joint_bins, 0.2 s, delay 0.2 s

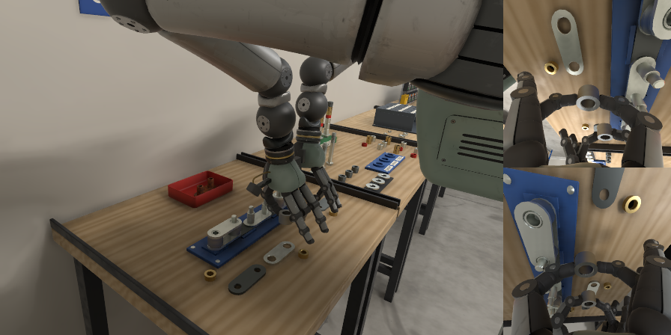R joints 97 34 -114 123 -60 1 -16, 383 -92 52, -11 17 -98, -97 -22 7, 25, tips 0 -24 129, 23 87 141, 0 19 130, -23 86 142. L joints 98 20 -115 120 -57 1 -4, 362 13 52, -11 -17 -98, 97 -22 -7, 25, tips 0 24 129, 23 -85 142, 0 -19 130, -23 -85 141. Torso joints 767. Base. Camera 54 580 415, 55 -75 -36, -79 -61 6

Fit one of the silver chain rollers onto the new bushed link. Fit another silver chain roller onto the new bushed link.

131 113 133 108 125 139 127 21 128 128 128 128 128 128 128 128 128 128 126 130 134 130 127 114 127 142 114 21 128 128 128 128 128 128 128 128 128 128 129 128 127 128 128 128
